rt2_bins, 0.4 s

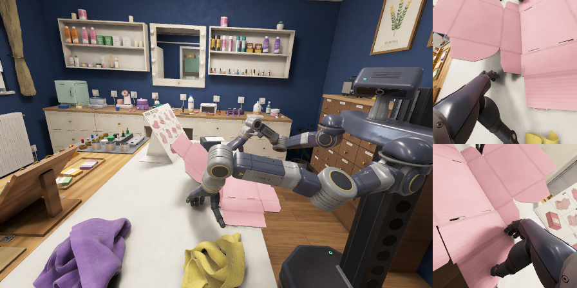R 563 -219 816, 1 0 -100, 89 46 1, 84, tips 15 -3 125, 21 97 125, 4 96 125, -12 96 122, -27 96 106. L 673 257 825, -9 16 -98, -47 86 19, 96, tips 15 37 106, 21 -130 107, 4 -130 108, -13 -131 104, -31 -124 85. Base. Camera 667 796 1251, 0 -95 -32, -100 -1 5

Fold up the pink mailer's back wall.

0 128 128 128 128 128 128 31 128 128 128 128 128 128 129 128 129 128 128 128 128 128 128 130 99 119 110 118 119 0 128 128 128 128 128 128 128 128 128 128 128 128 128 128 128 128 128 128
